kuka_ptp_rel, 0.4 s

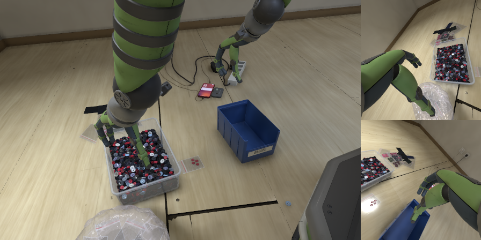R joints -5 53 -8 106 52 -24 -46, 678 -216 326, -2 1 -100, 97 -23 -2, 60, tips 15 -3 145, 23 72 144, 6 73 144. L joints -9 56 -20 102 4 -14 -8, 699 239 314, 0 0 -100, -100 0 0, 118, tips 15 27 141, 23 -110 144, 6 -110 144. Torso joints 41. Camera 313 472 738, 52 -59 -62, -78 -63 -6

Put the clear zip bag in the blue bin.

R: PTP_REL {A1 -5.72, A2 10.74, A3 -0.50, A4 -8.95, A5 14.87, A6 -4.68, A7 0.21}
R: GRIP(47.5)
R: SET_thumb({thumb_x 0.2, thumb_y 10.7, thumb_z 2.2})
R: SET_index({index_x -0.5, index_y -6.7, index_z -1.0})
R: SET_middle({middle_x 0.0, middle_y -4.1, middle_z -0.5})
